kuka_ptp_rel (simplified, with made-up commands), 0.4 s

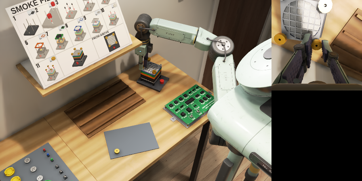R joints 48 112 -88 82 -68 95 3, 785 -47 122, 0 0 -100, -53 85 1, 20. Torso joints 569. Base. Camera -129 732 1164, 54 -44 -71, -62 -78 1

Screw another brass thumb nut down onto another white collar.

PTP_REL {A1 -0.11, A2 0.02, A3 -0.02, A4 -0.09, A5 -0.13, A6 0.30, A7 44.15}
GRIP(13.6)
